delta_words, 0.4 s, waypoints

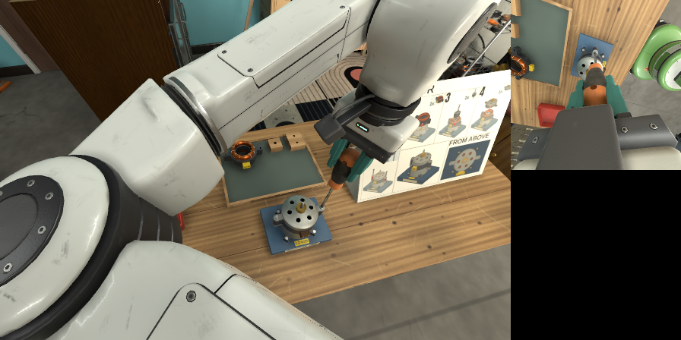R 155 313 222, -1 100 -1, 67 0 -74, 31. Base. Head -12 56. Camera 578, 0 83 56, 100 0 0

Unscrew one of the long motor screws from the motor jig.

R right 2 down 2 near 1 ccw 54 close 31 B500500500 E500500
